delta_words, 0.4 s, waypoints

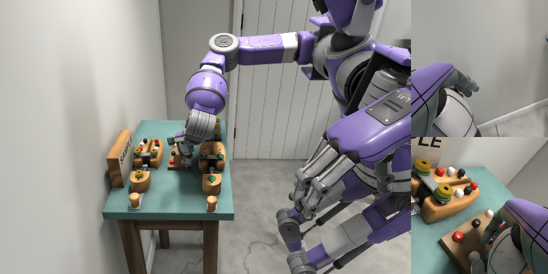R -69 546 749, -2 100 5, -37 -6 93, 15, tips 17 26 106, 17 67 108, 6 43 73, -10 40 65. L 172 241 266, 0 100 0, 99 0 17, 96, tips 15 12 123, 21 -106 124, 4 -106 125, -13 -107 122. Base. Camera 573, 0 52 85, 100 0 0

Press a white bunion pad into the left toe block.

R down 8 near 1 close 2t500502500i500497500m500500501r500500500 L left 1 tipaway 0 B500500500
